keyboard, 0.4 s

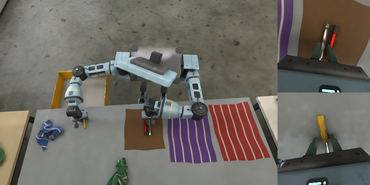R -502 1186 357, 0 100 1, -95 1 -32, 42. L 26 1137 313, 1 96 -29, -100 1 -1, 21. Base. Camera 2000, -4 89 45, 100 5 0

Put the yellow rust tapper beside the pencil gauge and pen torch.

R> x14
